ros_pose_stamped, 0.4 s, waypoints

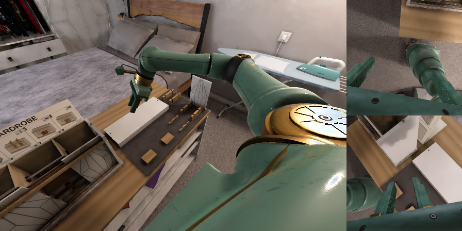R 516 -210 1102, 18 47 -86, 94 -34 1, 32. L 280 320 1132, 0 0 -100, 0 -100 0, 110. Base. Head -43 46. Camera 94 -55 1481, 51 -47 -72, -68 -73 0
right_pose: {position: {x: 0.5155, y: -0.2102, z: 1.1022}, orientation: {x: -0.789, y: -0.556, z: -0.217, w: 0.147}}
right_gripper: {position: 0.0324}
left_pose: {position: {x: 0.2795, y: 0.3199, z: 1.1324}, orientation: {x: 1.000, y: 0.000, z: 0.001, w: 0.002}}
left_gripper: {position: 0.1100}
base: {forward: 0.0000, left: 0.0000, turn_left: 0.000}
head: {pan: -0.749, tilt: 0.806}

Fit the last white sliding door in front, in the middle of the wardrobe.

right_pose: {position: {x: 0.5115, y: -0.3630, z: 1.0981}, orientation: {x: -0.871, y: -0.413, z: -0.244, w: 0.109}}
left_pose: {position: {x: 0.2796, y: 0.3200, z: 1.1324}, orientation: {x: 1.000, y: 0.000, z: 0.001, w: 0.001}}
base: {forward: 0.0001, left: -0.0001, turn_left: 0.000}
head: {pan: -0.747, tilt: 0.807}
